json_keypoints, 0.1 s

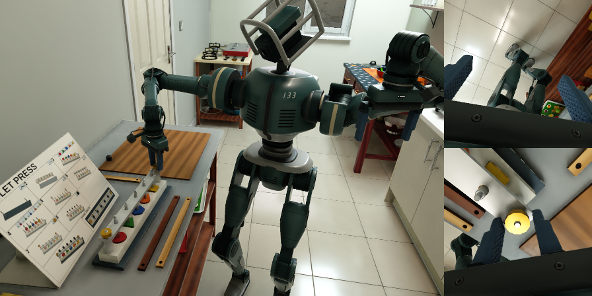R 312 -370 123, 0 0 -100, -33 -95 0, 37. L 336 351 424, 0 0 -100, 50 -86 0, 110. Base. Camera 1129 290 740, -80 -38 -47, -44 90 3
{"right": {"points": [312.7, -370.0, 242.7, 321.7, -343.0, 122.6, 303.1, -397.1, 122.7]}, "left": {"points": [336.2, 350.8, 544.1, 368.5, 294.4, 424.1, 303.0, 406.7, 424.1]}, "base": [0.0, 0.0, 0.000]}

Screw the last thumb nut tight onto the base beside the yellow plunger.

{"right": {"points": [312.7, -369.8, 242.7, 308.2, -341.7, 122.7, 316.7, -398.3, 122.8]}, "left": {"points": [336.1, 351.0, 544.2, 368.3, 294.6, 424.2, 302.9, 406.9, 424.2]}, "base": [0.2, 0.1, 0.000]}
